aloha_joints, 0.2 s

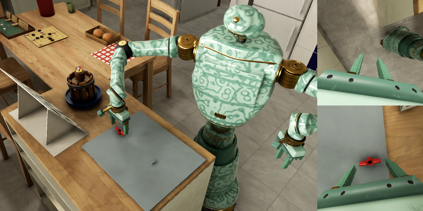R joints 75 73 -80 102 111 -98 79, 435 -419 51, 0 0 -100, -34 -94 0, 86. L joints 90 70 -80 126 -128 114 -36, 382 301 149, 1 -1 -100, -81 -59 0, 40. Torso joints 348. Base. Camera 1224 116 1033, -69 -29 -66, -42 91 4
[1.566, 1.217, -1.404, 2.197, -2.230, 1.992, -0.625, 0.36, 1.304, 1.272, -1.390, 1.779, 1.942, -1.703, 1.370, 0.78, 0.348, 0.000, 0.000, 0.000]

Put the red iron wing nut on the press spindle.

[1.566, 1.217, -1.404, 2.198, -2.231, 1.992, -0.625, 0.36, 1.276, 1.265, -1.395, 1.772, 1.909, -1.664, 1.361, 0.78, 0.348, 0.000, 0.000, 0.000]
